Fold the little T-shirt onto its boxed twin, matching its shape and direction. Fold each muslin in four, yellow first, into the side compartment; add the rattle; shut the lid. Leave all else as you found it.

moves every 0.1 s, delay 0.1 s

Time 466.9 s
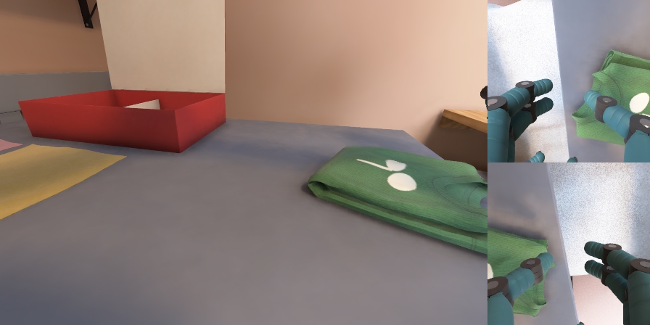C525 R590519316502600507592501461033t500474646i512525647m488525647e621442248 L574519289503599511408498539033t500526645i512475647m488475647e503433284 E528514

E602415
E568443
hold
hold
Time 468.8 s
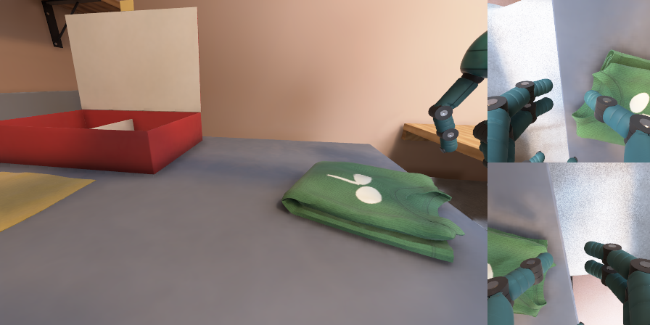C520 R583519322501600507595501470033t500474646i512525647m488525647e621442257 L570519294502599511405498531033t500526645i512475647m488475647e500433283 E509522

hold
hold
hold
hold
R503496501499502500500 L495497500499508500500t500504500i500496500m500496500
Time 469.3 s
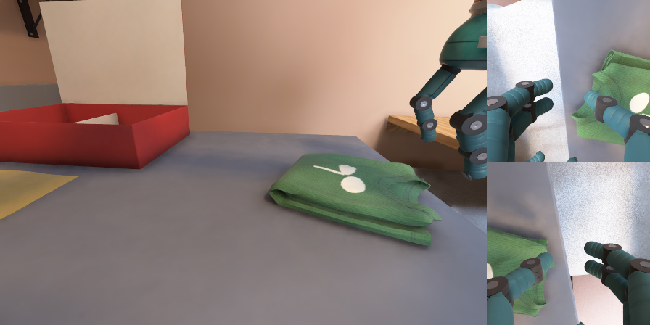C522 R579518326501600507597501474033t500474646i512525647m488525647e619441263 L566518297501599511404498527034t500526645i512475647m488475647e497432282 E508522

R506493502499503500500 L491493500499516501500
R507491504499504500500 L489491500499519502500
R508491504499505500500 L489492499499519502500
R509490505499505500500 L488492500499519502500
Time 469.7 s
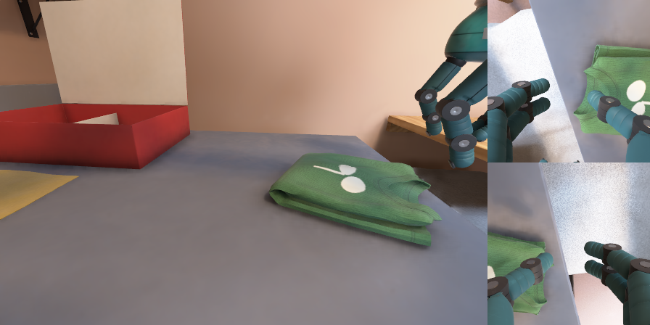C522 R582515328501600505595501469033t500474646i512525647m488525647e619440263 L562515297502600509413497550041t500530645i512471647m488472647e492429286 E508522

R509489505499505501500 L488493501499519502500
R509488505498505501500 L488493501499519501500
R510489505498505500500 L489494502499519501500
R509490504498506500500 L489495502499519502500
